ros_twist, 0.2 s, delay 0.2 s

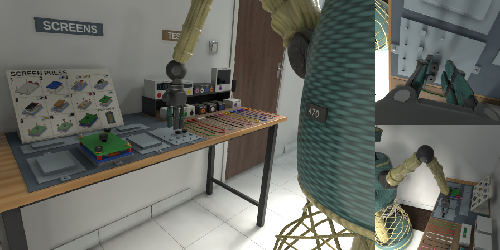R 429 -598 47, 0 1 -100, 56 -83 0, 30. Base. Camera 487 412 349, -10 -95 -29, -99 10 3

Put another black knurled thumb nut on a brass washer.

twist: {linear: {x: -0.005, y: -0.002, z: -0.001}, angular: {x: 0.00, y: 0.00, z: 0.00}}
gripper: {position: 0.030}
cmd_vel: {linear: {x: 0.000, y: 0.000}, angular: {z: 0.00}}
